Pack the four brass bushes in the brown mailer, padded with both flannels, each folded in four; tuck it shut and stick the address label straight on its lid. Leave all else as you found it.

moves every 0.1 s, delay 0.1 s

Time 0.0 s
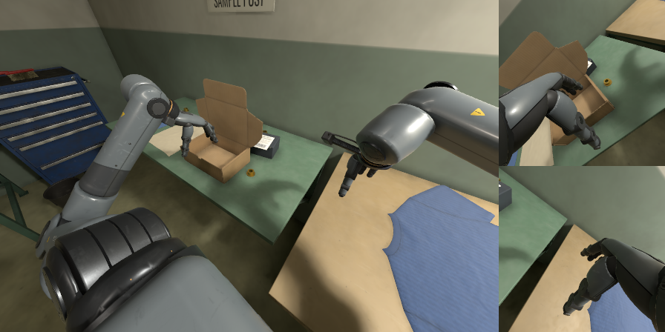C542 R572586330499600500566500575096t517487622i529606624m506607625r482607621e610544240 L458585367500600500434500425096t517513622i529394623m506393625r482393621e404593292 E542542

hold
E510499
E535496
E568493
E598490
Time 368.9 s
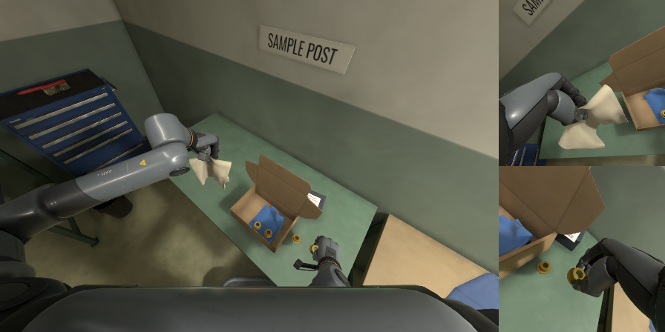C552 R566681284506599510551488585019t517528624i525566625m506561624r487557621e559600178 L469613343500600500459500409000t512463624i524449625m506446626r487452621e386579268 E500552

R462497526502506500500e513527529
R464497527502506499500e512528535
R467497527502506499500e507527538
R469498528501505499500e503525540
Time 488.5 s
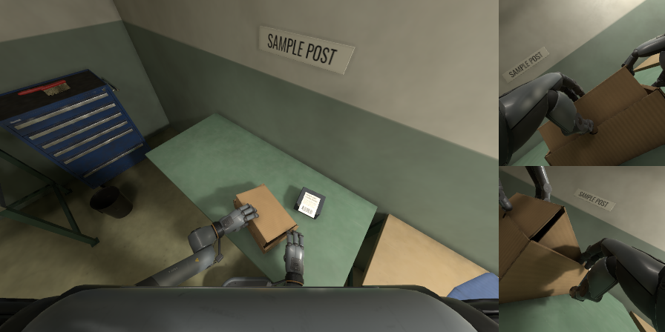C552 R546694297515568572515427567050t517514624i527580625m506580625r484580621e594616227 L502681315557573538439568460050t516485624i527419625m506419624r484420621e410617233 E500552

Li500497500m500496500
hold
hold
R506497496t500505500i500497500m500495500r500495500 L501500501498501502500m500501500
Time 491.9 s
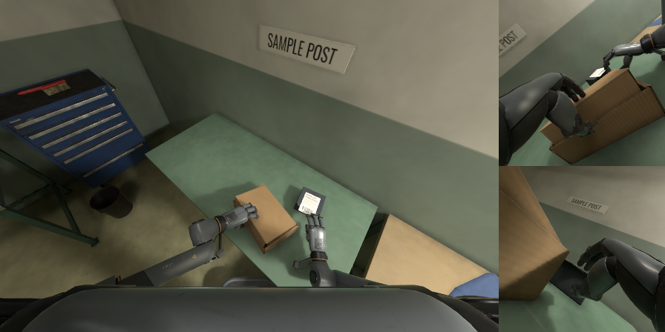C552 R572694318509555583506416554040t517519623i526575624m506575624r485575621e600613239 L501680313538589525426546451057t516490624i527417624m506416624r484416621e404612237 E500552

L500504500i500501500e499503500
L500505500e499504500
L500504500e499504501
L500505500i500500501e499504501
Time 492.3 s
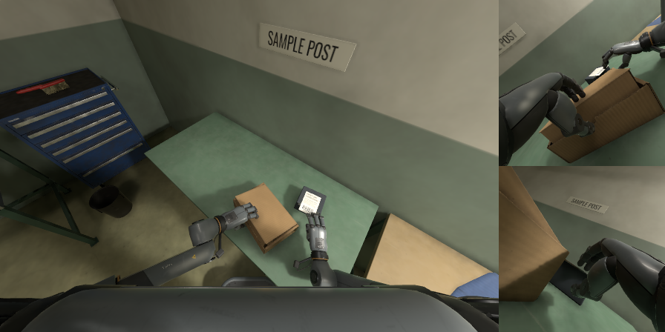C552 R572692318509555583506416554040t517519623i526575624m506575624r485575621e602612239 L501680313538589525426546451056t516490624i527418624m506416624r484416621e404612237 E500552

L500506500e500504500
L500505500i500499501e500505500
L500505500e500505501
L500506500e500505501
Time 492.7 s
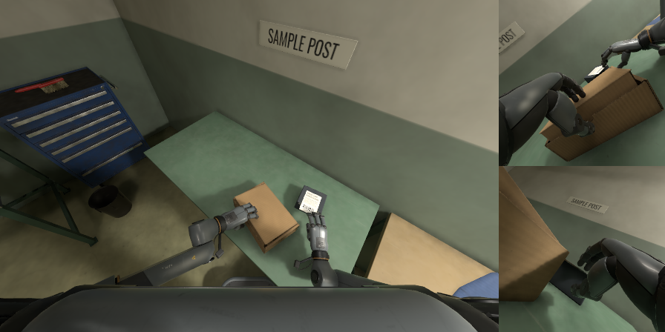C552 R572690318509555583506416554040t517519623i526575624m506575624r485575621e603610238 L501680313538589525426546451057t516490624i527417625m506417624r484416621e404612237 E500552

L501505501e500505501
L501505500m500500501e500504501
L500505500e499504500
R500500500 L500505500i500500499e499504500
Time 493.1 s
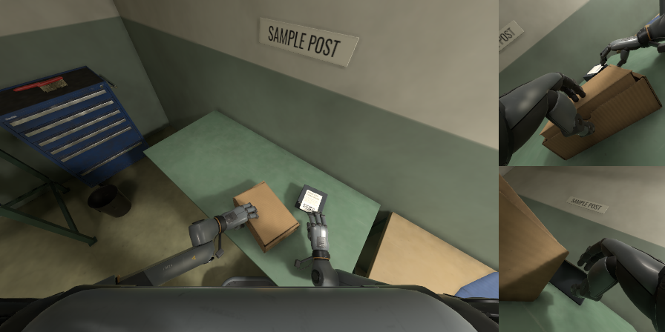C552 R572688318509555583506416554040t517519623i526575624m506575624r485575621e605609238 L501680313538589525426546451057t516490624i527417625m506416625r484416621e404613237 E500552

L500504500e499504501
L500504500e500503501
L500504500e500502501
L500503500e500502501
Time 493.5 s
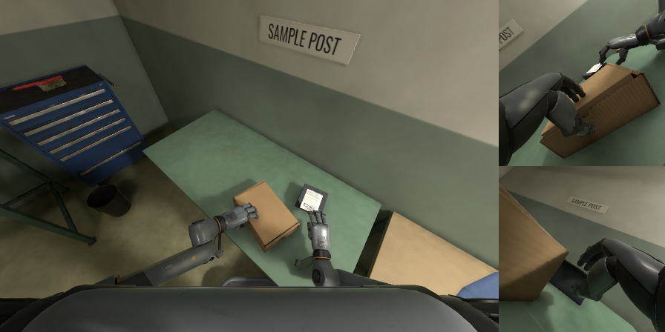C552 R572686318509555583506416554040t517519623i526575624m506575624r485575621e606608238 L501680313538589525426546451057t516490624i527417624m506416625r484416621e404613237 E500552

L500503500m500501499e500502501
Le500501500
hold
hold
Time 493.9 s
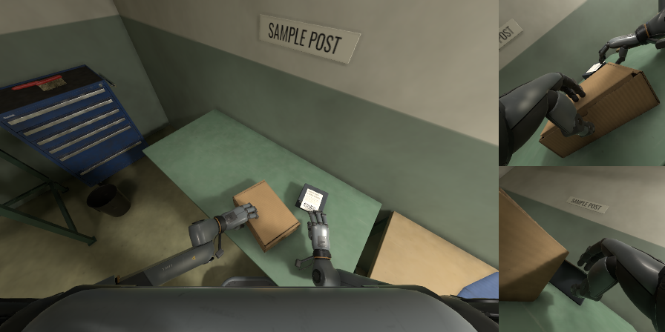C552 R572686318509555583506416554040t517519623i526575624m506575624r485575621e607608237 L501680313538589525426546451057t516490624i527417624m506416624r484416621e404613237 E500552

hold
L500501500
hold
L500502500
L500503500
hold
L500502500
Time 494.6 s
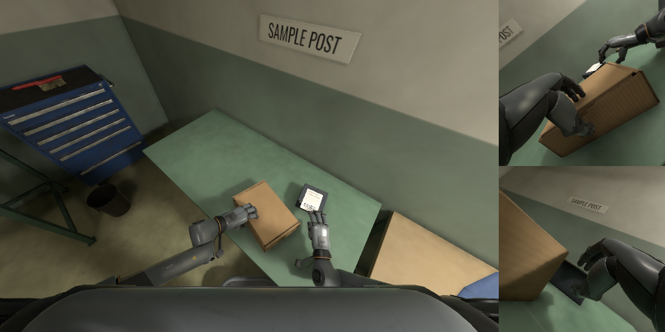C552 R572686318509555583506416554040t517519623i526575624m506575624r485575621e607608237 L501681313538589525426546451057t516490624i527417624m506416624r484416621e405613237 E500552

L500502500
L500502500m500501501
L500502500
L500502500
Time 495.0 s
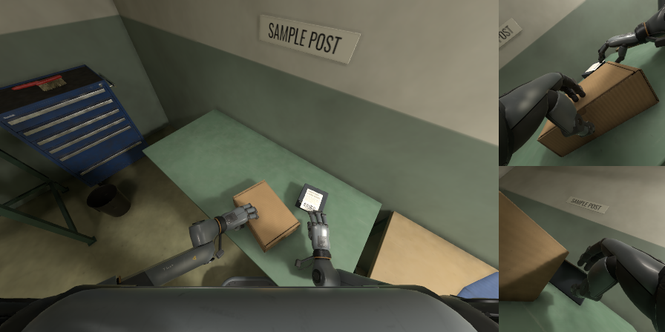C552 R572686318509555583506416554040t517519623i526575624m506575624r485575621e607608237 L501681313538589525426546451057t516490624i527417624m506416624r484416621e405613237 E500552

L500502500m500501500
L500502500
L500502500
L500502500
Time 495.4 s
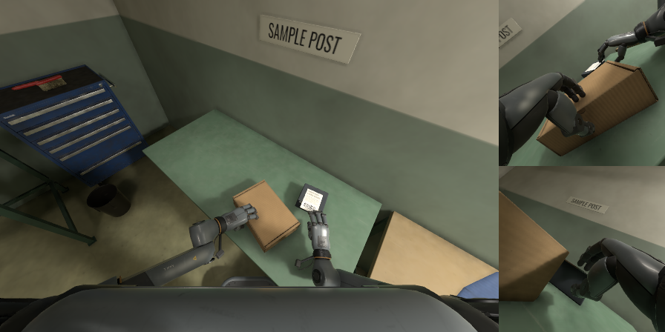C552 R572686318509555583506416554040t517519623i526575624m506575624r485575621e607608237 L501682313538589525426546451057t516490624i527417624m506416625r484416621e405613237 E500552

L500502500
L500503500
hold
L500503500499500501500m500501500
